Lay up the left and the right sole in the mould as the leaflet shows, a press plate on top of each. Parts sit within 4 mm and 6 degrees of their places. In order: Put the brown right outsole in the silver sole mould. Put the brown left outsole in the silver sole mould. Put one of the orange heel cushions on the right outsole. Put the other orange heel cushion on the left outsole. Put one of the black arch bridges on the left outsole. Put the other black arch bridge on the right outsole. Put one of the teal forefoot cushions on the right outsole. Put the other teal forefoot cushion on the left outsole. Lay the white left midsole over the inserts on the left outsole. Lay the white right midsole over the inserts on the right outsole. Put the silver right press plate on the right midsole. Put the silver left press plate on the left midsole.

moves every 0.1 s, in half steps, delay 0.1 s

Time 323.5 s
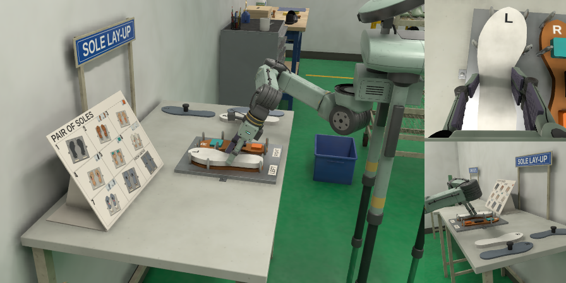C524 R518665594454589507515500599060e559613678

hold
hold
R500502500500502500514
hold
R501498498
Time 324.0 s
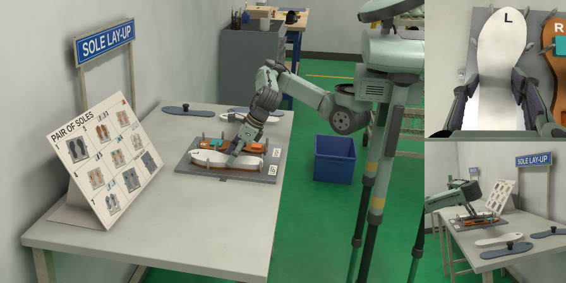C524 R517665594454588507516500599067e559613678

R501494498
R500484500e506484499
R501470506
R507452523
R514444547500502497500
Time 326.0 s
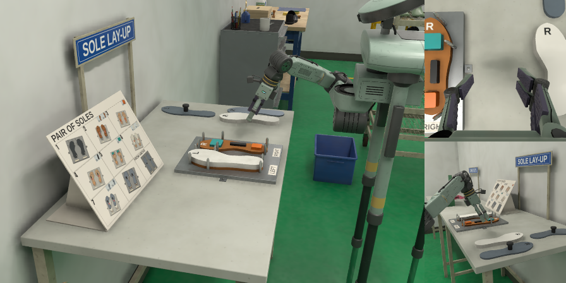C524 R542654676461591511525499597081e639635708

R530512607498504499500e562536485
R531514606500504497500e550532485
R531514606501506498500e545526485
R531516600e540526485
R527514589501504498500e530516488
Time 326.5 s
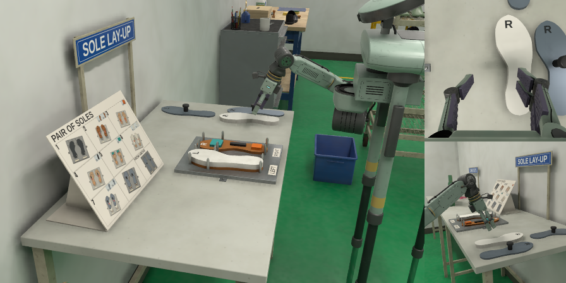C524 R550657703462592512528500596081e653643704

R519512566e519508492
R511506541500502500500
hold
R501500506
hold
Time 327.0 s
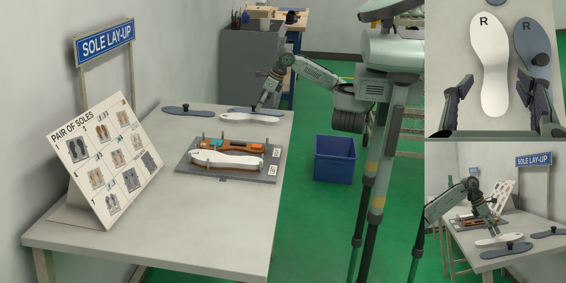C524 R553659714462592512530500596081e656645703

hold
R496508499
R492520501
R485538503
R482548506
R483544505
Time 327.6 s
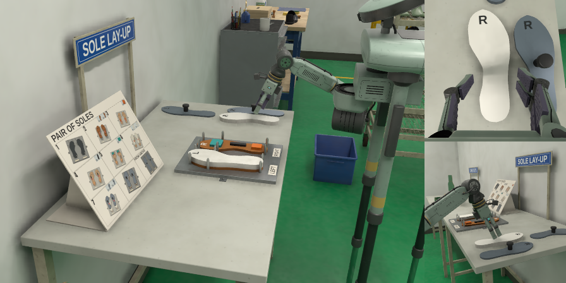C524 R551665714462592512530500596081e655649703

R486534505500500500468
R493518502
R497508500
hold
R500502500
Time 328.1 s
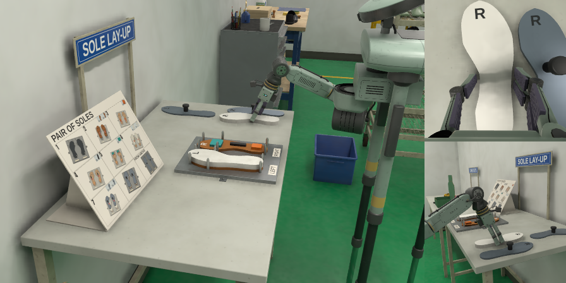C524 R549671715462592512530500596061e654652703

hold
hold
R500488500
R500470497
R495444486e489458511
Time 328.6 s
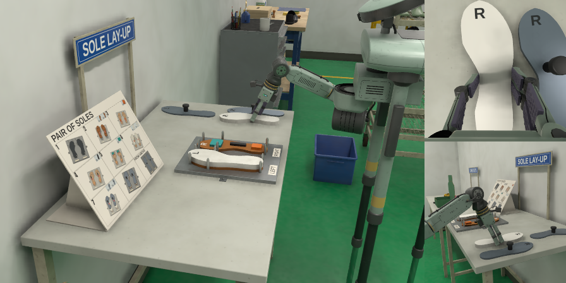C524 R549669715462592512530500595060e653651703

R489426469e482442514
R483424441
R478438417
R474456403
R472462397
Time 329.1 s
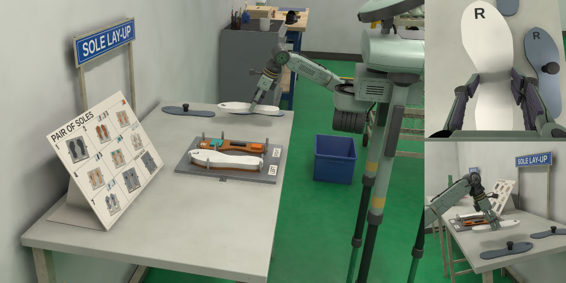C524 R544652698463592512530500595060e645638707

R470470395e444452510
R471478394e444448507
R471486394e434454504
R471492391e425460502
R471502391e423460498
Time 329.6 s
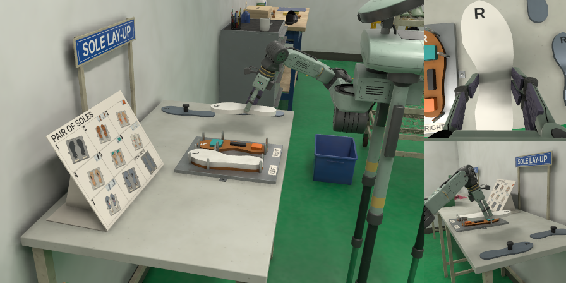C524 R537646670463592512530499595060e629626709

R470508393e417460493
R471514394e413462488
R472518397e410464483
R472522402e410468478
R475524412e417474476
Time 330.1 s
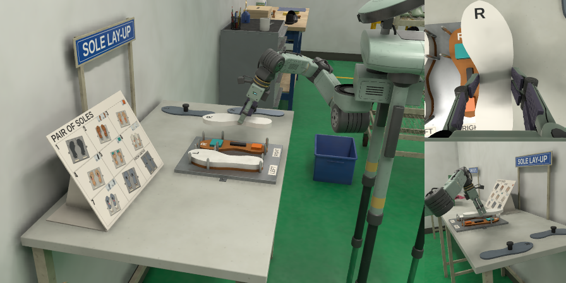C524 R530649645463592512530500595060e605615705

R484520436e440482479
R490512461
R496504482
R499502494
R500500500
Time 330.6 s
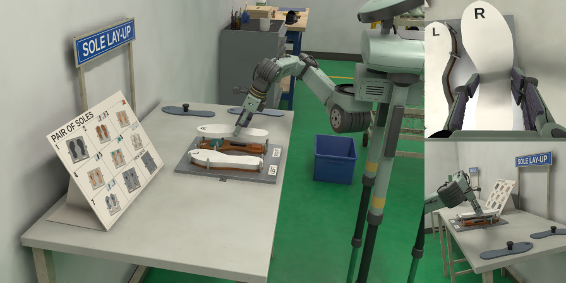C524 R526653633462592512530500596060e596612702

hold
R499502502
R500514500
R500530500
R500542500
R502546501
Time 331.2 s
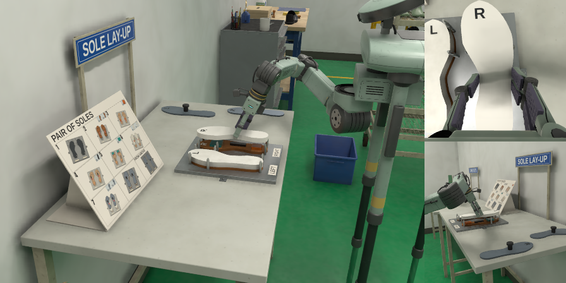C524 R526657633462592512530500596060e595615702

R502540501
R500528500
R500512500
hold
R500502500
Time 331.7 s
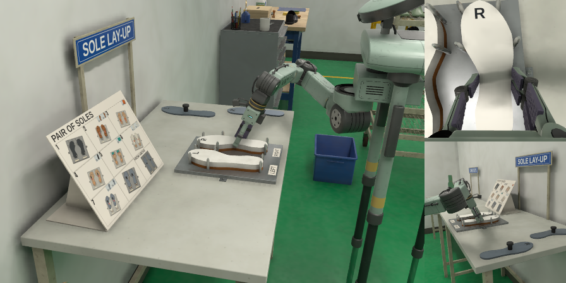C524 R526665633462592511530500596060e595618703

hold
R500502500500500500515
hold
R500500500
hold
R500494500e502488497
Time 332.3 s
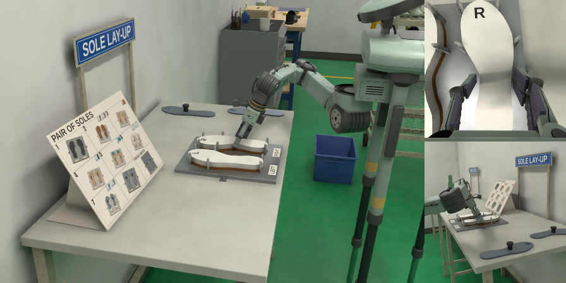C524 R526665633462592511530500596075e595618703

R500486500
R502474504
R507466526500502500500
R512464553501506498476
R520474579501510498500
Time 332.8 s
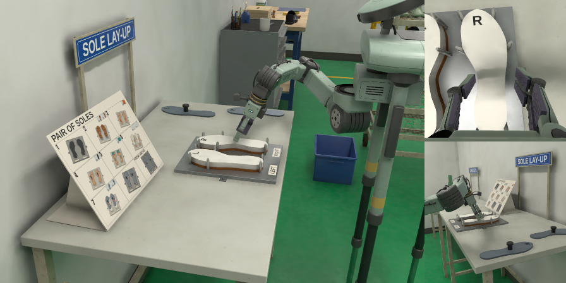C524 R528657640463592513532500595073e601616704

R524482595501512498500e590514522
R528488603503512500500e596520520
R527490602503512500500e587522512
R525492601502512501500e583526507
R527492602502512501500e578522500
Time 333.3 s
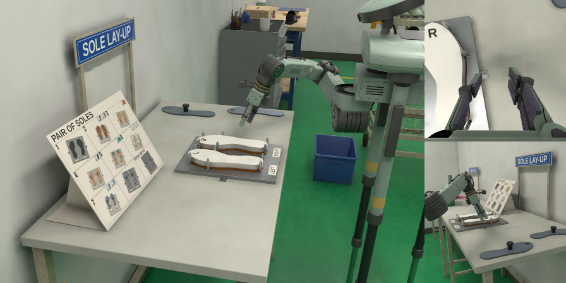C524 R534655664464592517541499591051e624622708

R527494602503512500500e572520498
R527496605501514498500e566522496
R527498602500514500500e563522494
R527498602502512501500e557520492
R527500605502512501500e553520491
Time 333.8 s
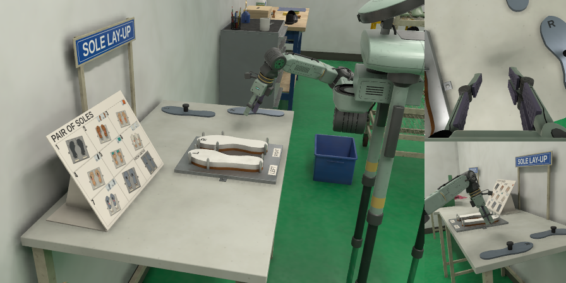C524 R542653692466592522551499586051e642628707

R527502602502512501500e546516490
R527502602502512501500e539512490
R527504602502512501500e530512491
R527506602502512501500e526516493
R527506602502512501500e519516495
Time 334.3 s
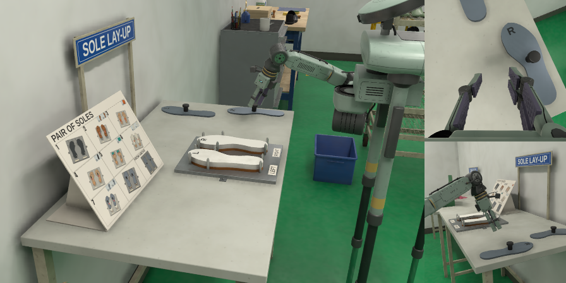C524 R549654719468591525560499580051e652633705

R524508595499512502500e517512495
R521508580499510502500e514506495
R516506561502508501500
R508502539
R504502518
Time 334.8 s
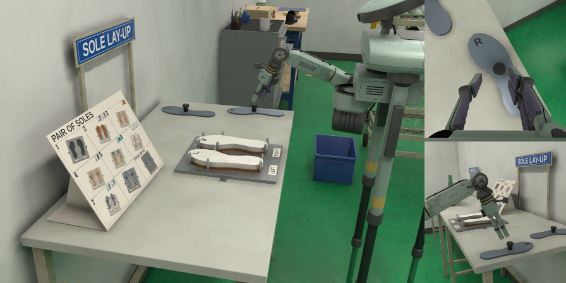C524 R554656738469591527566500575051e655635704

hold
hold
hold
hold
R498510503
R495522506
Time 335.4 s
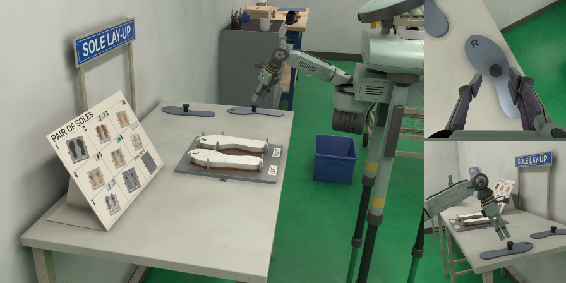C524 R554656739469591528566500575051e655635704

R489538511
R483546515
R485546513
R490534510500500500468
R495520506
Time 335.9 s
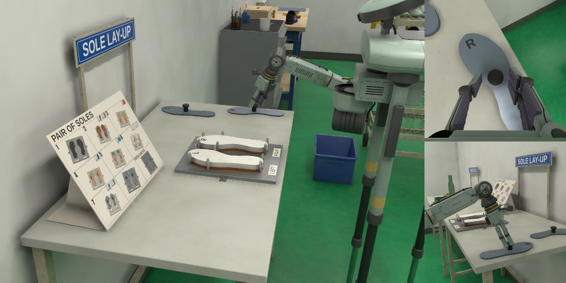C524 R551666742469591527566500575051e652641705

R498508503
hold
R500500500
hold
hold
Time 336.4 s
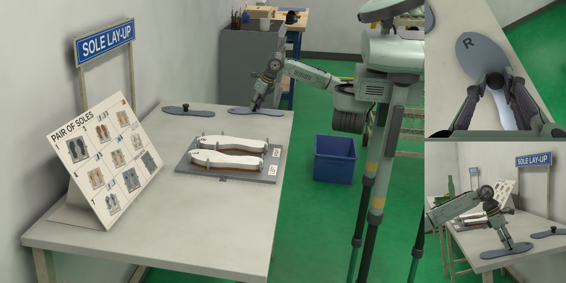C524 R550668742469591527566500575030e652642705

hold
hold
R500486500e503486500
R498468496
R495440481
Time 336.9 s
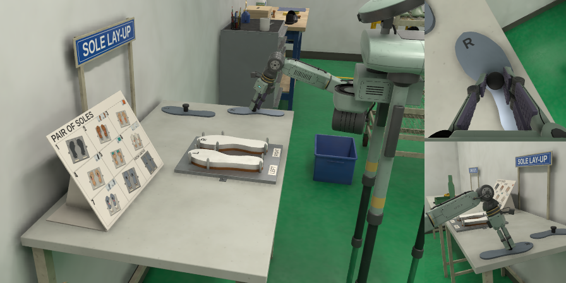C524 R550667742469591527566500575030e652639705

R488424460
R480428431e481458505
R473446411e479458504
R470458395500502500500e474462505
R470466393e468466505
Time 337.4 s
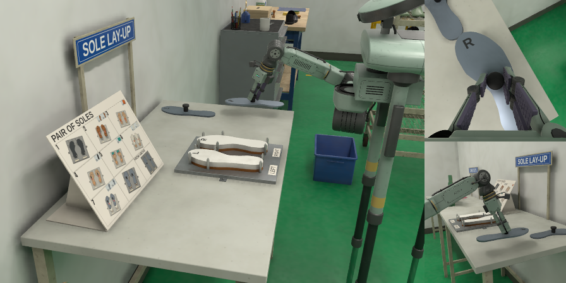C524 R546651726469591528566499575030e647629706

R468472391e462468506
R468476391e455468505
R468480389e448466505
R468484389e442464503
R468488391e436464501
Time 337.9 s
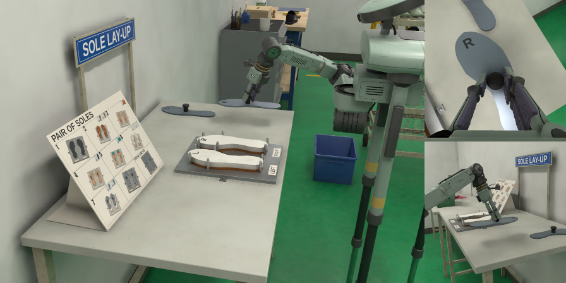C524 R537645698470591528567499574030e635620707

R467494390e428464497
R466498387e421464494
R468502389e417464489
R468504391500500500500e414462483
R470508393e410466478
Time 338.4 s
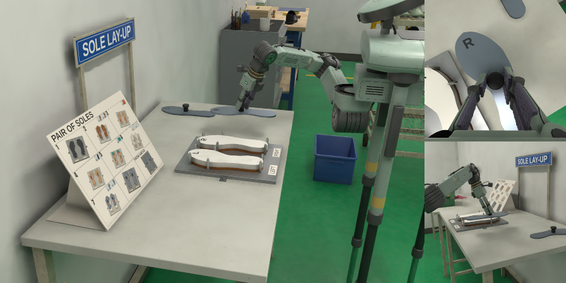C524 R529644668470591528567499574030e613610705

R469512390e405468472
R469516390e404468463
R470518395e408472459
R473518405e415480459
R480514431e439486468
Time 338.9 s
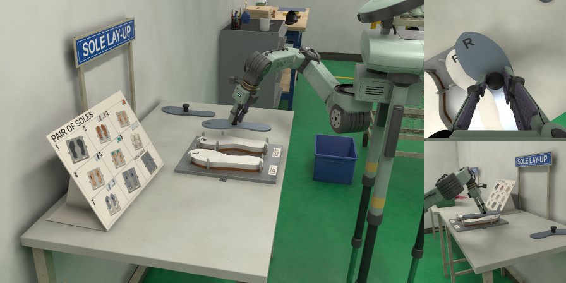C524 R521649640470591528567499574030e589602695

R488508457
R495502481
hold
hold
R502498501500502500500
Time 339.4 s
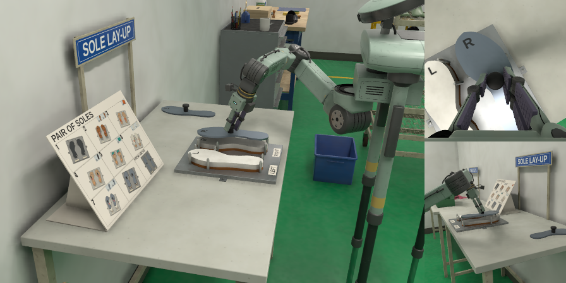C524 R518651632470591528567500574030e584601692

R500498500
hold
R500500500
R502508501
R500516500
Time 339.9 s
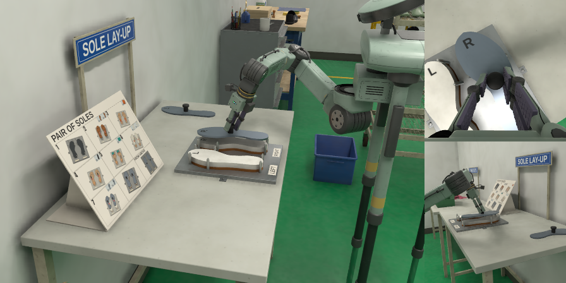C524 R518651632470591528568499574030e583601692

R500522500
R500524500
R500522500
R500516500
R500508500
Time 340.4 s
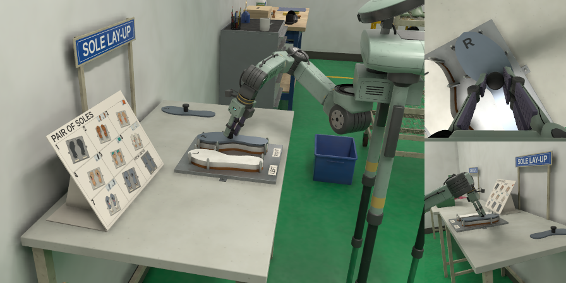C524 R518657632470591528568500574030e582604693

hold
R500500500
hold
R500502500500500500514
hold
R500500500
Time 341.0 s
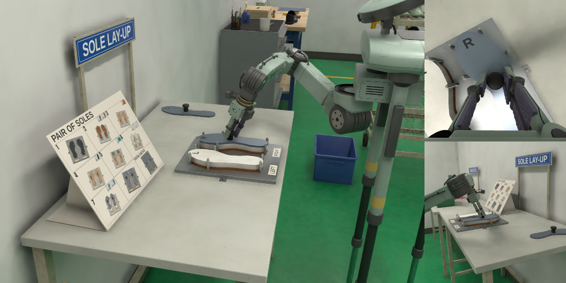C524 R518658632470591528567500574033e582605693

hold
R501494498
R501484498
R500470500e507484498
R500446503e512474494
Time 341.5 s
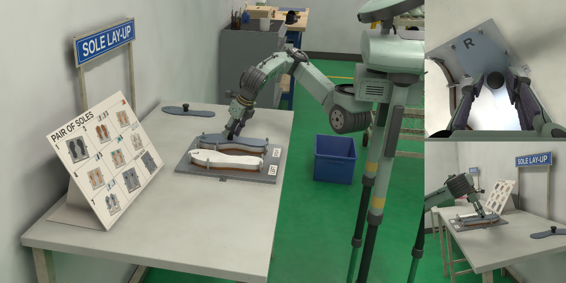C524 R518656632470591528568500574044e583603693

R497426508e515470494
R485426532e523480503
R472440562499500502507e532496515
R463464586e537512524
R458484596498500503500e535524527
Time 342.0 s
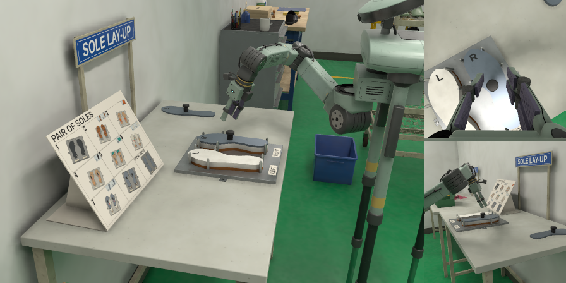C524 R514639641469591527567501574047e590600694

R455496600e533526526
R455500600500502503500
R456504602
R457506601502502504500
R456510598e513522513
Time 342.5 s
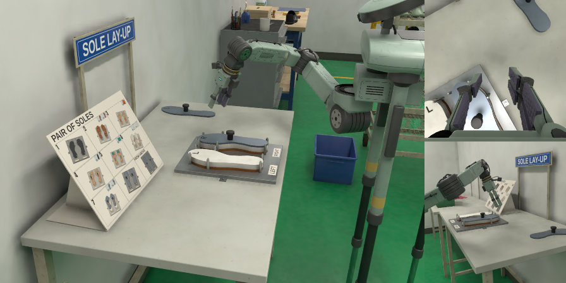C524 R502639670468591527568503573051e595607700

R455514600e508518509
R455518600e502520507
R458520596503502502500e498522506
R456522595e492522504
R456524595503502502500e484520500
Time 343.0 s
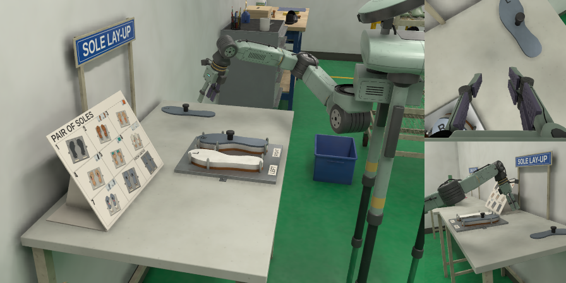C524 R492643694468590528569503572051e595612701

R457530594503502502500e483522499
R456532595505502504500e477522497
R457532594506502502500
R459534592
R459534585504502501500
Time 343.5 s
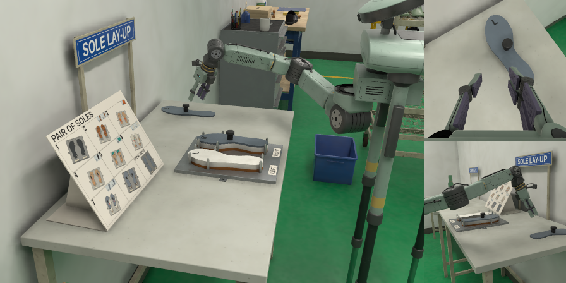C524 R481650719467590530570501571051e587618700

R464532576506502502500
R474524553
R481516534
R489508514
hold
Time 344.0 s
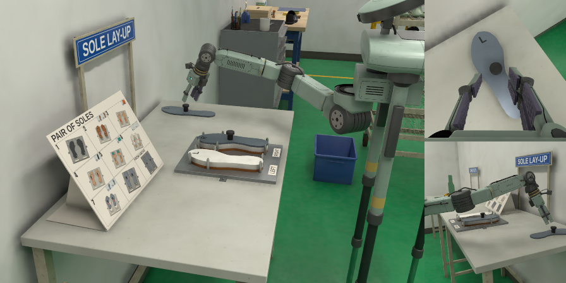C524 R474657734467589533571500571051e580622697

hold
R501498498
R500500500
R498508503
R494520508
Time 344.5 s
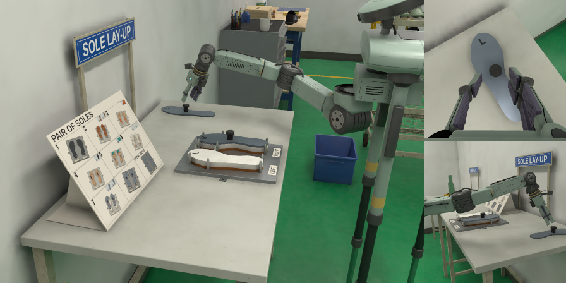C524 R473657734467588533571500571051e580622697

R487536513e488510496
R484544518
R485542516
R489532511502500501468
R492518507
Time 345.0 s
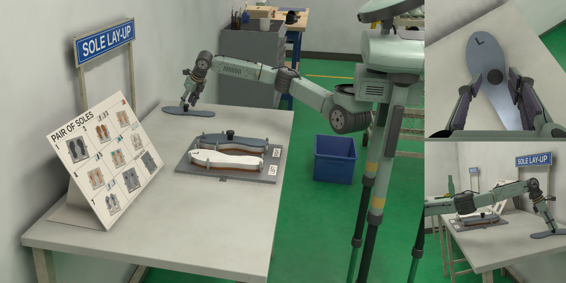C524 R470666738467589533571500571051e577626696

R496508502
hold
R500502500
hold
hold
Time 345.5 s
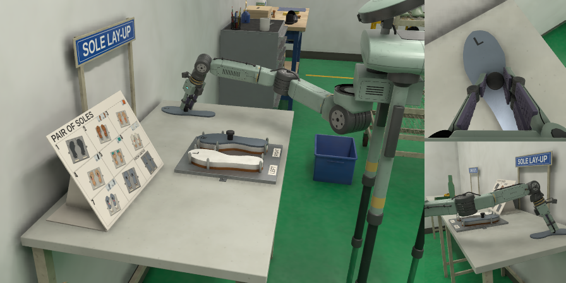C524 R470668738467588534571500571030e577627696

hold
R500486500
R502468497
R505438484
R511420463500500500500
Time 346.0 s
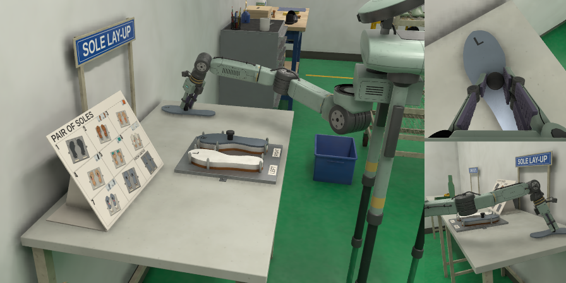C524 R470665738467588533571500571030e577625696

R518420435e523456506
R525436413e533460510
R529448401500498500500e537466511
R530456397e528470507
R531462392e520474503
